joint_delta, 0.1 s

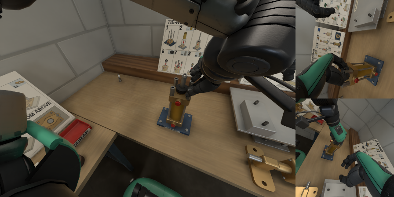R joints 110 66 -69 108 119 -83 -21, 441 -184 1121, 1 0 -100, 34 94 1, 26, tips 14 26 124, 24 67 125, 6 67 125, -10 40 66, -21 39 59. L joints 146 21 -107 123 86 -81 62, 411 19 1045, 16 48 -86, -90 43 7, 6, tips 17 -37 123, 24 -58 125, 7 -58 125, -9 -40 61, -21 -40 55. Torso joints 205. Base. Head 24 36. Camera 153 35 1255, 63 33 -71, 40 -91 -7

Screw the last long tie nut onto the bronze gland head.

R500500500500499500500500t500500500r500499500l500500500 L469659510594437675222494t501476490i498513495m499511494r499500497l500500499 B500500500
